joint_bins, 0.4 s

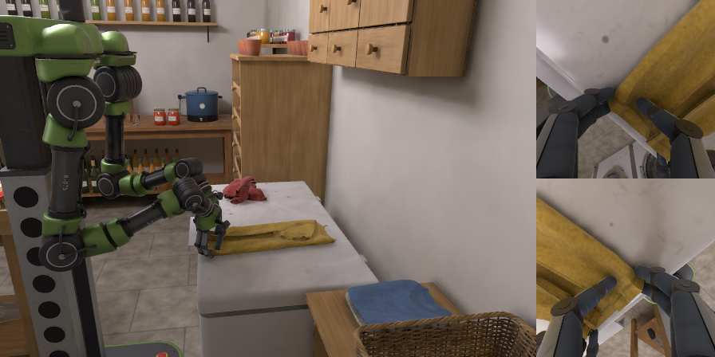R joints -16 -18 130 21 -73 151, 380 -87 868, 6 5 -100, -68 -72 -8, 24, tips 0 -20 145, 12 20 147, -12 22 146. L joints -30 -16 129 10 -69 166, 373 31 868, 6 -5 -100, 72 -69 8, 29, tips 0 22 145, 12 -22 146, -12 -26 146. Torso joints 617. Base. Camera 389 -1193 1484, 14 94 -32, 99 -15 1

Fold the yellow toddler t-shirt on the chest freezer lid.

126 131 126 126 128 130 21 128 133 128 128 124 128 128 125 128 127 131 126 127 127 129 38 128 123 128 128 133 128 128 125 128 128 128 128 128
